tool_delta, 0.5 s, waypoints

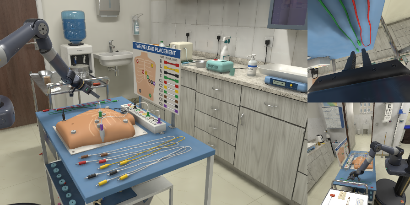R -373 505 1618, 63 67 40, -53 0 84, 21. Base. Camera 563, 0 32 95, 100 1 0

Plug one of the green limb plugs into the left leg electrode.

R495501517501498499497 B500500500
